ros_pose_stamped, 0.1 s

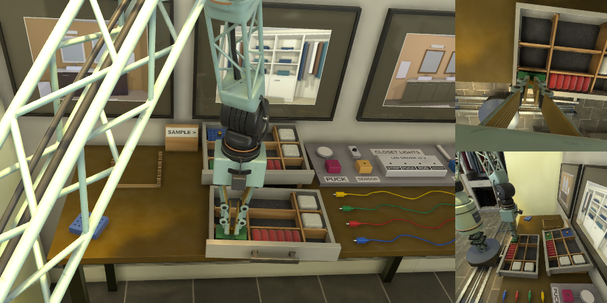R 649 -376 843, -1 0 -100, -11 -99 0, 11. Camera -110 -226 1633, 80 -13 -58, -10 -99 7
pose: {position: {x: 0.6493, y: -0.3760, z: 0.8432}, orientation: {x: 0.998, y: -0.056, z: -0.003, w: 0.000}}
gripper: {position: 0.0115}

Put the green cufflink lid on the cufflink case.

pose: {position: {x: 0.6494, y: -0.3761, z: 0.8310}, orientation: {x: 0.999, y: -0.050, z: -0.003, w: 0.001}}
gripper: {position: 0.0089}
